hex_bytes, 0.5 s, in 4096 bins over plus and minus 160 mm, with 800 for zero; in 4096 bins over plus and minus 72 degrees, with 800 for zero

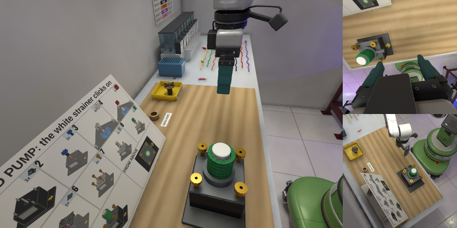R 117 218 398, 0 100 0, 28 0 96, 94. Base. Camera 494, -6 63 77, 100 10 0

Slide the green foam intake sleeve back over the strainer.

done
